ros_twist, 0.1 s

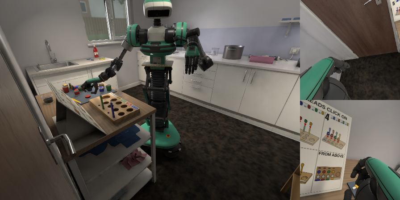R 527 -404 960, 38 -27 -89, 28 -88 38, 17, tips 17 25 106, 17 69 108, 7 44 74, -10 40 66, -22 40 59. L 420 267 1128, 0 0 -100, -100 0 0, 96, tips 15 12 123, 21 -106 124, 4 -106 125, -13 -107 122, -28 -104 102. Base. Camera 1271 239 1347, -86 -22 -46, -23 97 -3

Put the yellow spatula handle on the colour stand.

right_twist: {linear: {x: -0.047, y: -0.146, z: -0.021}, angular: {x: -0.24, y: 0.70, z: 0.60}}
right_gripper: {position: 0.017}
right_thumb: {thumb_x: 0.000, thumb_y: 0.000, thumb_z: 0.000}
right_index: {index_x: 0.000, index_y: 0.000, index_z: 0.000}
right_middle: {middle_x: 0.000, middle_y: 0.000, middle_z: 0.000}
right_ring: {ring_x: 0.000, ring_y: 0.000, ring_z: 0.000}
right_little: {little_x: 0.000, little_y: 0.000, little_z: 0.000}
left_twist: {linear: {x: 0.000, y: 0.000, z: 0.000}, angular: {x: 0.00, y: 0.00, z: 0.00}}
left_gripper: {position: 0.096}
left_thumb: {thumb_x: 0.000, thumb_y: 0.000, thumb_z: 0.000}
left_index: {index_x: 0.000, index_y: 0.000, index_z: 0.000}
left_middle: {middle_x: 0.000, middle_y: 0.000, middle_z: 0.000}
left_ring: {ring_x: 0.000, ring_y: 0.000, ring_z: 0.000}
left_little: {little_x: 0.000, little_y: 0.000, little_z: 0.000}
cmd_vel: {linear: {x: 0.000, y: 0.000}, angular: {z: 0.00}}
